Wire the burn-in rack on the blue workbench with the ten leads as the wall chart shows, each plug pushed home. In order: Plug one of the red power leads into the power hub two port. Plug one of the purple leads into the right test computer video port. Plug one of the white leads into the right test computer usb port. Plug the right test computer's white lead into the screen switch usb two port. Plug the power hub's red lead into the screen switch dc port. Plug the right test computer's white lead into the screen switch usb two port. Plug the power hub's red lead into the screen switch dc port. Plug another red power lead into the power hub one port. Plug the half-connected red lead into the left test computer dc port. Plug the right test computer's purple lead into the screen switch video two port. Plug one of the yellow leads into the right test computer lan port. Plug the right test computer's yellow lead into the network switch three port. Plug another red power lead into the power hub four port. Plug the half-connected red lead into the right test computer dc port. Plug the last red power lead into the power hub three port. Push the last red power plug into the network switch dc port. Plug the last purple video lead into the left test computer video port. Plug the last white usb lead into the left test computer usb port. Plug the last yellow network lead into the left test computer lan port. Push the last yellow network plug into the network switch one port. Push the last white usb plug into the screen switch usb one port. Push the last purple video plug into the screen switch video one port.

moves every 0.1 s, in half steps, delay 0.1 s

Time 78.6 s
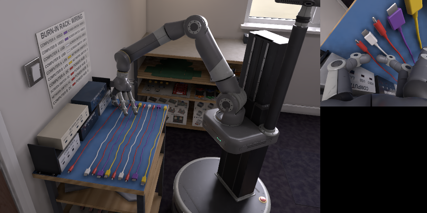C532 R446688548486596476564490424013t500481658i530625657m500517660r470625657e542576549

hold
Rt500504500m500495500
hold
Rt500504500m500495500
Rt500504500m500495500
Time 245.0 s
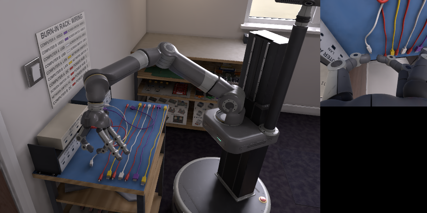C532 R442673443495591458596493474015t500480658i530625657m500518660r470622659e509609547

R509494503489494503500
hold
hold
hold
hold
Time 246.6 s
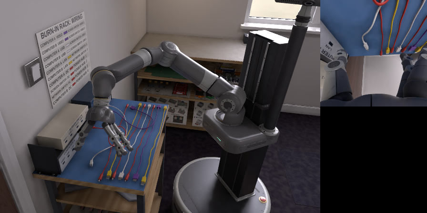C532 R443672443495588453597493477153t500409676i530625657m500590678r470622659e510610551

R497502501497498501500t500511500m500488500
R497504501496498501500t500511500m500489500
R497504501496498501500t500509499m500489499r500503497
R496504501495496503500t500508500m500489500
R496504501493496502500t500506500m500489500
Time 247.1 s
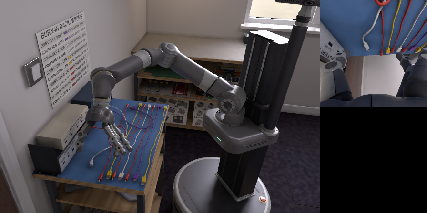C532 R442673444495587451597493479128t500422676i530625657m500573678r470621660e509613553

R494504500493498502500t500506500m500488500
R494504500493498502500t500507499m500488500
R496504501493496502500t500508499m500488500
R493506502491494501500t500508499m500488500
R491508501491496501500t500508500m500488500
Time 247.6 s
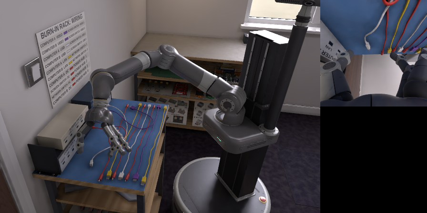C532 R441674443495583445598494483100t500432676i530625657m500556678r470621661e508618557

R491508501491496501500t500509500m500488500
R493508502491494503500t500510500m500488500
R491506501491494503500t500510500m500488500
R493506502489496501500t500510500m500488500
R493506502491496501500t500510500m500488500
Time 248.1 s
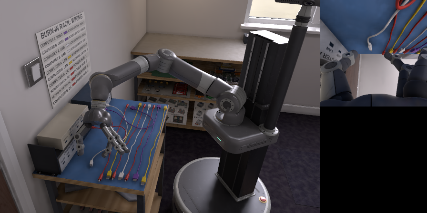C532 R438676444497578437599494488070t500445676i530625657m500537678r470621661e507624560

R493508502491496501500t500512500m500488500
R494506500491496501500t500512500m500489500
R496506501494496500500t500512500m500494500
R496504501494498500500t500512500m500496500
R496504499494498500500t500512500
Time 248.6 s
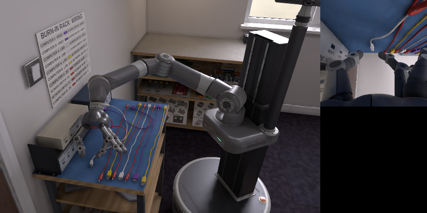C532 R437678444499573432600494492039t500461676i530625657m500523678r470621661e506630562

R496504501496498501500t500512500
R496502501496498501500t500501500m500498500
R496502501496498501500t500508497i500497502m500486495r500502498
R497502501497498501500t500504500i500500499m500500499r500504496
R498502499497498501500i500501499m500503500
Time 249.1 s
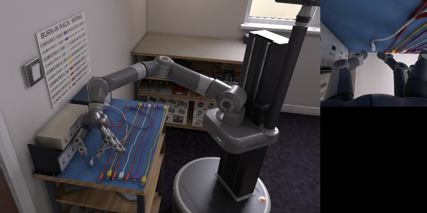C532 R435679444500570429600494494019t500472675i530623659m500514676r470620661e506634563

Rt500503501m500507502
Rt500504499i500499501m500494499r500504497
Rt500511496i500494505m500481493r500500499
Rt500501500i500501500m500502501r500505496
Rm500509503
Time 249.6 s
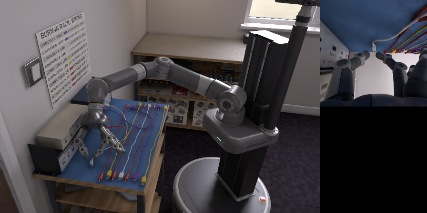C532 R435679444500569428600495495005t500480674i530621659m500508674r470621660e506634563

hold
Rr500501499
hold
hold
R501512496496502499500
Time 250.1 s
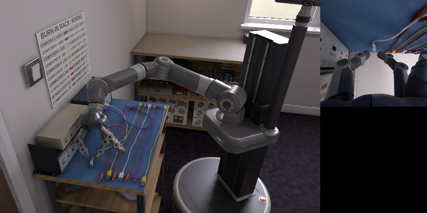C532 R435679444500569428600495495020t500477675i530625657m500521678r470625657e506634563

R503526492492504497500
R501530490491504497500
R501524492492504499500
R501514496
hold
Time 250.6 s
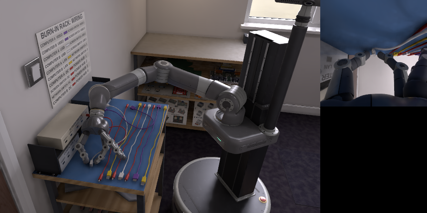C532 R436684442498564424599493492020t500477675i530625657m500521678r470625657e506640565

R501506498501500498500t500499501
hold
hold
R501510498
R501514498t500498501
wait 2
Rt500504501m500495500
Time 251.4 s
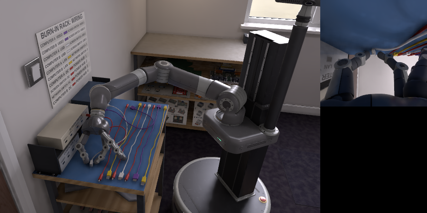C532 R435684442498564423600494492020t500478675i530625657m500521678r470625657e506641566

R501514498501500496500
Rt500504500m500495500
Rt500505500m500495500
Rt500506500m500495500
Rm500494500
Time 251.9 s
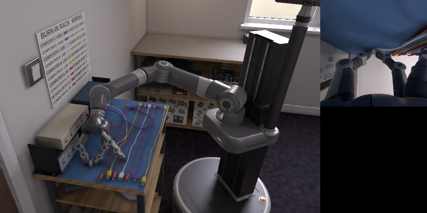C532 R435684442497564423600494492010t500481676i530625657m500514678r470625657e506641566

Rt500506500m500494500
Rt500508497i500499501m500490496r500499501
Rt500522490i500494505m500470483r500494505
Rt500534480i500493506m500454467r500493506
Rt500538477i500492506m500451463r500492506
